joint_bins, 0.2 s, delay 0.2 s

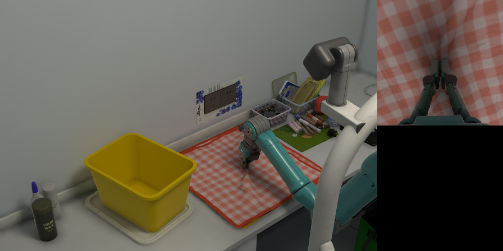R joints -10 21 99 -6 -101 14, 930 82 21, 33 -4 -94, -12 -99 0, 2. Camera -461 1032 1260, 75 -38 -53, -46 -89 -2

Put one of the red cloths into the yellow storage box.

128 130 130 128 123 128 8
